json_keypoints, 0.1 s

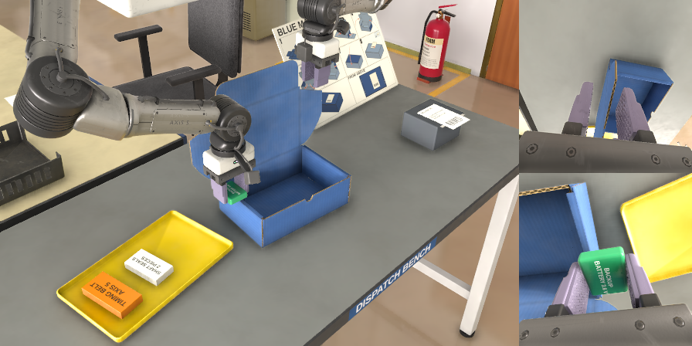R 380 -112 938, 0 0 -100, 2 -100 0, 45. L 289 206 1062, -2 1 -100, 100 -2 -2, 30. Base. Camera 1162 -639 1648, -65 50 -58, 62 78 -2
{"right": {"points": [379.9, -112.6, 1057.7, 379.2, -80.0, 937.8, 380.4, -144.5, 937.6]}, "left": {"points": [291.8, 205.5, 1182.3, 314.6, 205.6, 1061.8, 264.2, 206.8, 1062.9]}, "base": [0.0, 0.0, 0.000]}

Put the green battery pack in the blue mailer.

{"right": {"points": [372.1, -58.6, 1055.7, 372.8, -26.6, 935.8, 371.2, -89.9, 935.6]}, "left": {"points": [292.0, 205.9, 1182.3, 314.8, 206.0, 1061.8, 264.3, 207.1, 1062.9]}, "base": [-0.2, 0.0, 0.000]}
